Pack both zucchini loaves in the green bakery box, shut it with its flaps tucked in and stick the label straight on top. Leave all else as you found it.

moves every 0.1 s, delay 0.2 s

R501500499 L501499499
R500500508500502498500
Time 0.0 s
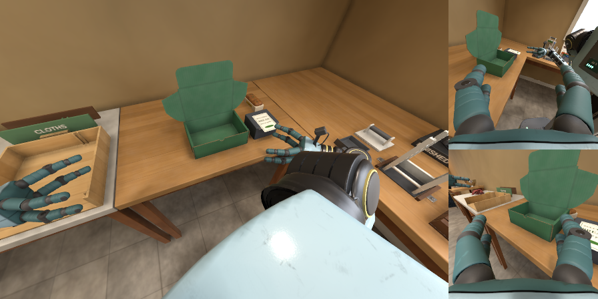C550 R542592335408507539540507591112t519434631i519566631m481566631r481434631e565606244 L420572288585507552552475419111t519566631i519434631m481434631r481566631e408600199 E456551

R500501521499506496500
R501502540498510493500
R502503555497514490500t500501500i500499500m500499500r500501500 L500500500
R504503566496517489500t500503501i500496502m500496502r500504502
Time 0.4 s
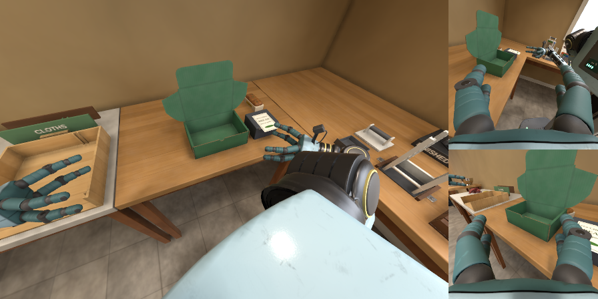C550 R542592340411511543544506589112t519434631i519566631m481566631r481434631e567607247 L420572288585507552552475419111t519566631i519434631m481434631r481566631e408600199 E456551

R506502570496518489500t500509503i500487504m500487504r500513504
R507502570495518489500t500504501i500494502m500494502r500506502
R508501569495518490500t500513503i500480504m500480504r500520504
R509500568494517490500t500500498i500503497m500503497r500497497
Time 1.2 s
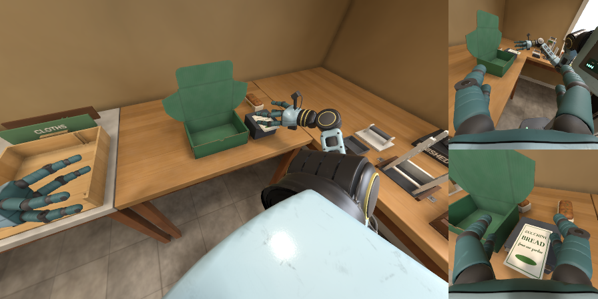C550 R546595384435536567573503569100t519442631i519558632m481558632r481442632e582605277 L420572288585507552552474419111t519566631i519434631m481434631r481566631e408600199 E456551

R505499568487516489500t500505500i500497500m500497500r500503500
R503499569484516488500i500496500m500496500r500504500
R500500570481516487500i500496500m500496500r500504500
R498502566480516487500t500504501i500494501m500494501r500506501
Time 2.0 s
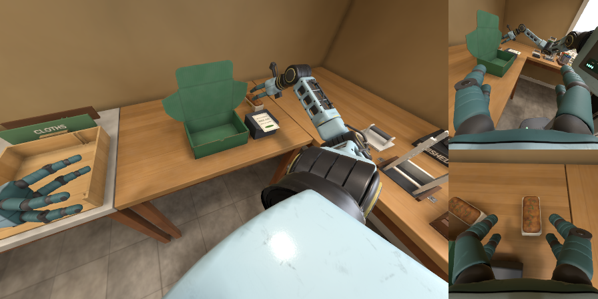C550 R544599428471575560591502542073t519455632i519544632m481544632r481456632e584576321 L420572287585507552552474419111t519566631i519434631m481434631r481566631e408600198 E456551

R508509514495506496500i500506499m500506499r500494499e490472518
R507504505t500498500
hold
hold
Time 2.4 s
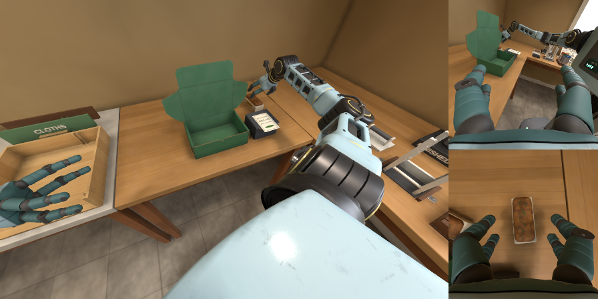C550 R546602434478580556593500536087t519449631i519552631m481552631r481448631e581563329 L420572287585507552552474419111t519566631i519434631m481434631r481566631e408600198 E456551

hold
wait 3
R500498497
hold
hold
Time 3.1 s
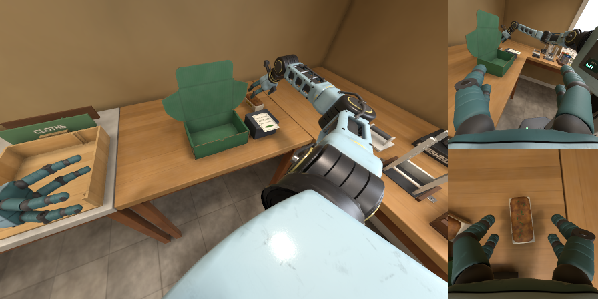C550 R547603434478580556593500536088t519448631i519552631m481552631r481448631e581563329 L420572287585507552552474419111t519566631i519434631m481434631r481566631e408600198 E456551

R501498497
hold
hold
R500500499
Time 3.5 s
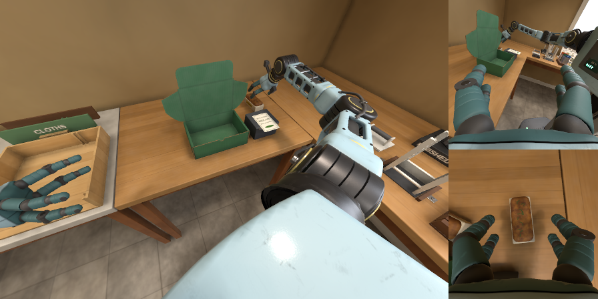C550 R547602433478580556593500536088t519448631i519552631m481552631r481448631e581562329 L420572287585507552552474419111t519566631i519434631m481434631r481566631e408600198 E456551

R497508504
R493518511t500504500i500496500m500496500r500504500
R490524516500499500500i500495501m500495501r500505501
R488527518i500497500m500497500r500503500
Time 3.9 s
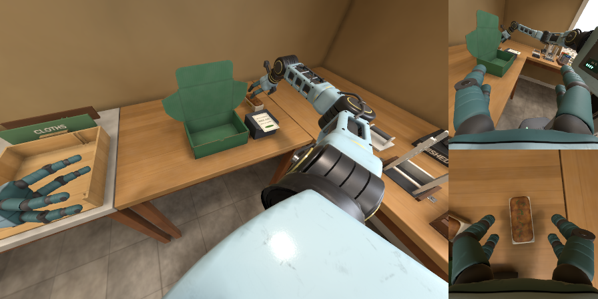C550 R546604435478580556594500535086t519449631i519551631m481551631r481449631e579565330 L420572287585507552552474419111t519566631i519434631m481434631r481566631e408600198 E456551

R489528516t500503500i500495500m500495500r500505500
R491529512t500505500i500497499m500497499r500503499
R494529508t500505500i500496500m500496500r500504500
R496527504t500505500i500495500m500495500r500505500
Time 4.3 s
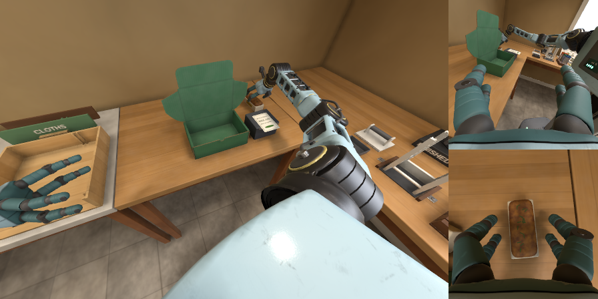C550 R543614440477580556593501537076t519454631i519546631m481546631r481454631e569571334 L420572287585507552552474419111t519566631i519434631m481434631r481566631e408600198 E456551

R498519502t500502500
R500510500t500506500i500490500m500490500r500510500
R500503499500500499500t500502500i500498500m500498500r500502500
Rt500506500i500493500m500493500r500507500
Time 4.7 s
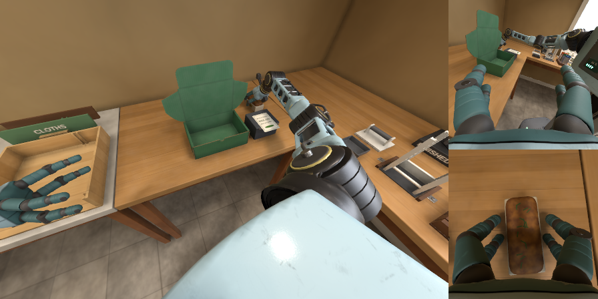C550 R542621442478580556593501537066t519459631i519541631m481541631r481460631e564574335 L420572287585507552552474419111t519566631i519434631m481434631r481566631e408600198 E456551

R500499498t500509500i500491500m500491500r500509500
Rt500502500i500496500m500496500r500504500
Rt500504499i500493499m500491499r500507499
Rt500505499i500492498m500489498r500508498
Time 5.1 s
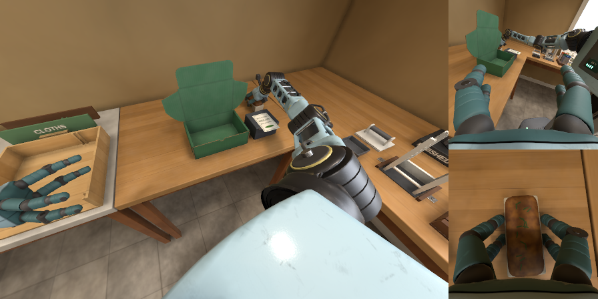C550 R542621442478580556593500537055t519464631i519534631m481536631r481465631e564574335 L420572287585507552552474419111t519566631i519434631m481434631r481566631e408600198 E456551

hold
Ri500494499m500491499
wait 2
Rm500493499
hold
R501497499
hold
Rr500506500
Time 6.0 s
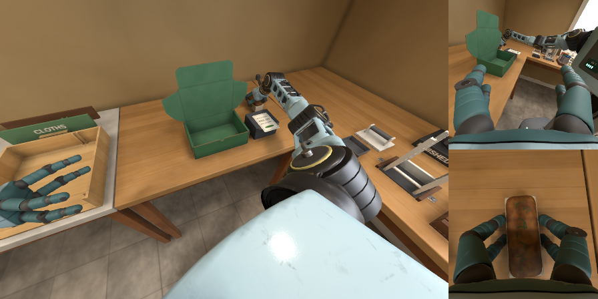C550 R542622442478580556593500536049t519466631i519531631m481533631r481468630e564574335 L420572287585507552552474419111t519566631i519434631m481434631r481566631e408600198 E456551

hold
hold
R500489498 L500499498493498491500
R500481498 L499499497486495481500
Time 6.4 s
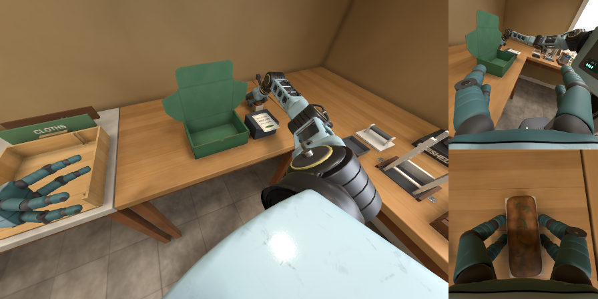C550 R542621442478580556593500536048t519466631i519531631m481533631r481468631e564574335 L420572287585507552552474419111t519566631i519434631m481434631r481566631e408600198 E456551

R500472497 L498498496476493468500
R501468495500500499500i500498500m500493499r500506499 L496497495469492458500
R504463490499498495500 L492496494465493450500
R509459483497496491500 L489494493463494446500t500499500i500501500m500501500r500499500
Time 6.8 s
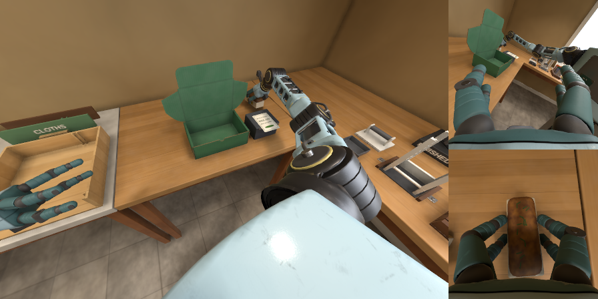C550 R542615442479580556593500536045t519468630i519529630m481532631r481468631e566572335 L420571287582495557545444431111t519566631i519434631m481434631r481566631e410602193 E456551

R513455473495494486500 L487493492463497443500t500495502i500508503m500508503r500492503
R516452464494493482500 L485491491464499442500t500496500i500505500m500505500r500495500
R517453456493492479500i500499500e534460487 L482489490467501440500t500495502i500509503m500509503r500491503
R517455451493491479500m500494499e536446483 L480488489468502439500t500487503i500520504m500520504r500480504
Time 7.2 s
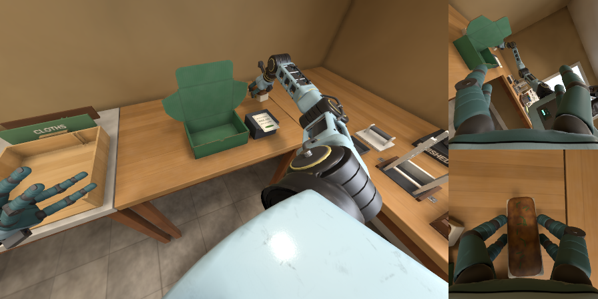C550 R546602436486585552590489541045t519468630i519529630m481532631r481468631e573566334 L416569285569474568500407464107t519562632i519439632m481439632r481561632e414605184 E456551

R512459447493491480500e534425477 L478487489470504438500t500498499i500501499m500501499r500499499
R507465443493491482500e526416473 L477487489472506437500t500495498i500502497m500502497r500498497
R501472439494492485500e519422469 L476486490475508436500t500503499i500497499m500497499r500503499
R496480437495494489500e515438466 L475487492477509436500t500491501i500515501m500515501r500485501
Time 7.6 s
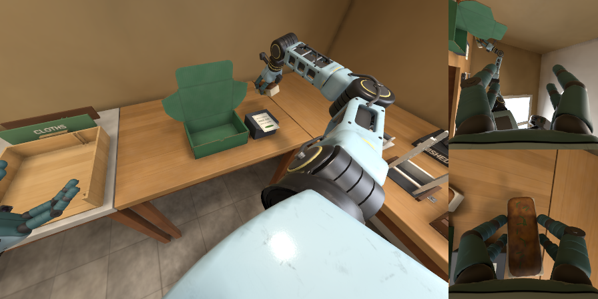C550 R550588421502589546582472551045t519468630i519529631m481532631r481468631e584544327 L408564283547459578438422497093t519556632i519446633m481447633r481554633e417604174 E456551

R490488438496496495500e513454466 L474487494479509435500t500493499i500505499m500505499r500495499
R484495440497497500500 L474488495481509435500t500499499i500501499m500501499r500499499
R476502444499499504500 L474491497482509434500t500491500i500514499m500514499r500486499
R469507447500500507500 L474494499483509434500t500494499i500503498m500503498r500497498
